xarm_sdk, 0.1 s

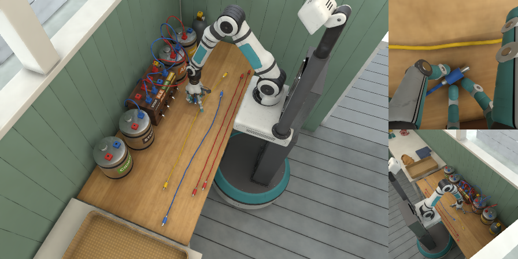R 466 -8 17, -4 9 -100, 88 47 0, 28, tips 0 -22 146, 107 -35 134, 13 18 146, -13 18 146, -112 -36 130. Base. Camera 66 958 1395, 20 -47 -86, -92 -38 0
arm.set_servo_cartesian([466.4, -8.5, 17.0, 179.8, -5.6, 118.1])
arm.set_gripper_position(152)
arm.move_thumb(0.0, -22.1, 146.5)
arm.move_index(107.0, -35.0, 134.4)
arm.move_middle(12.9, 18.3, 146.5)
arm.move_ring(-12.5, 17.9, 146.2)
arm.move_little(-111.6, -36.1, 130.1)
base.move(0.0, 0.0, 0.0)

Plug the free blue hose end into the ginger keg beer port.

arm.set_servo_cartesian([466.3, -8.3, 15.2, 179.8, -5.6, 118.1])
arm.set_gripper_position(156)
arm.move_thumb(0.0, -22.5, 146.8)
arm.move_index(110.3, -36.0, 132.0)
arm.move_middle(12.6, 18.1, 146.0)
arm.move_ring(-12.6, 18.0, 146.1)
arm.move_little(-111.9, -36.3, 129.8)
base.move(-0.1, 0.0, 0.0)
